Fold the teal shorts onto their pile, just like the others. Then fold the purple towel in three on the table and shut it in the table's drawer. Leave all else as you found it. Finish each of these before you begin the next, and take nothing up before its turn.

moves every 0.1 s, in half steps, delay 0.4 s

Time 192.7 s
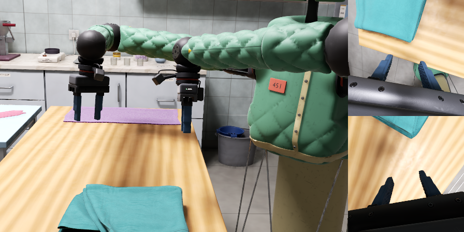C516 R441591541495599489423489437056e441543673 L514591519501597476496524597058e587519433

R496472517507520498500 L508470499
R497476516505516497500 L510476501504500501500
R501484508504508498500
hold
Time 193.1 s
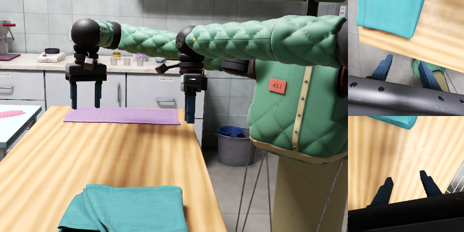C516 R439584546499600496412497453059e442541673 L516584519501598480496520598058e591517431

R503496500500500500500 L503498500
hold
hold
hold
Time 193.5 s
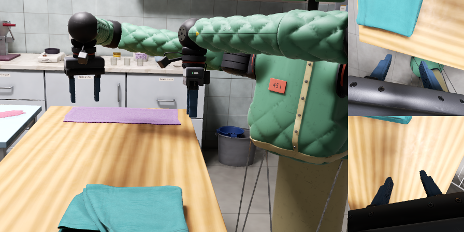C516 R438580548500600500408500461059e442540674 L517580519501599483496517598061e594515430

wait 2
R505496497 L504498498
hold
L504498498
hold
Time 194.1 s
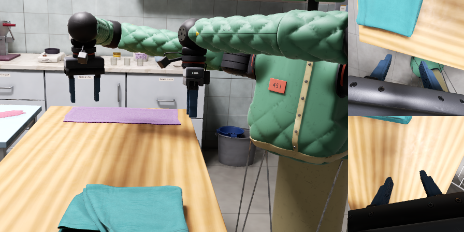C516 R438580548500600500408500461059e442540674 L517580519501599483496517598061e594515430

hold
R516494487500498500500 L509494484500506500497
R529492472500494500500 L511492465501512498500
R538490461502492501500 L516490450504514498500
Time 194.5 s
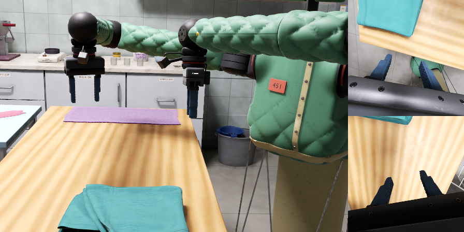C516 R438580548500600500408500461059e442540673 L517581519501599483496517598061e594515430

R540490458500490500497 L517490446504516498500
R544488454500488500500e485484446 L519488440504520498500
R544486454500488500500e486480442 L520488439506522500497
R548486449500488500500 L520488433506522500500
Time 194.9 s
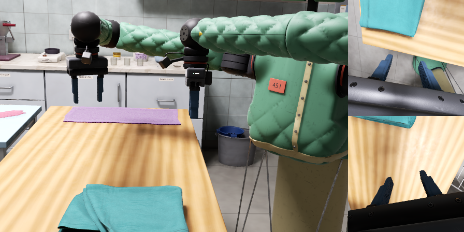C516 R441580544500600500409500459059e441539670 L518580514500599484501516599058e598516428

R554486446500488500497 L521488429504522498500e566518472
R556486443500486500500 L522486424504524498500
R555486441500486500500 L523486423504526498497
R555486441498486499500 L523486423504526498500
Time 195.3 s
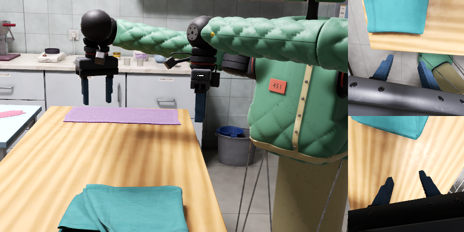C516 R449578535500600500412500452056e438535660 L521578502499599487515513598055e611520421

R555484441498486499497e493486424 L522484424506524500500
R555486444500486500500e496482421 L522486424506524500500
R554486446500486500500e498486422 L522488427504524498497
R552486447500486500500e499490423 L522486430504524498500
